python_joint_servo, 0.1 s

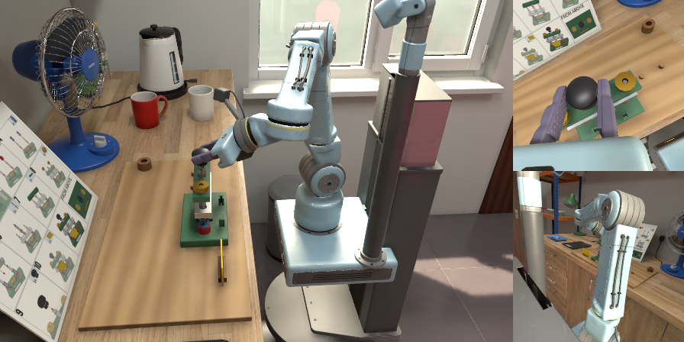R joints -9 8 62 101 -101 102 -108, 389 295 189, 83 -29 -48, -33 -94 -1, 36. Torso joints 325. Base. Camera 357 1110 664, -8 -84 -54, -100 8 1
arm.servo_j([-0.152, 0.137, 1.084, 1.765, -1.757, 1.778, -1.877])
arm.gripper.move(0.036)
torso.move(0.325)
base.move(0.000, 0.000, 0.000)

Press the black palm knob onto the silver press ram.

arm.servo_j([-0.152, 0.140, 1.084, 1.778, -1.758, 1.772, -1.862])
arm.gripper.move(0.000)
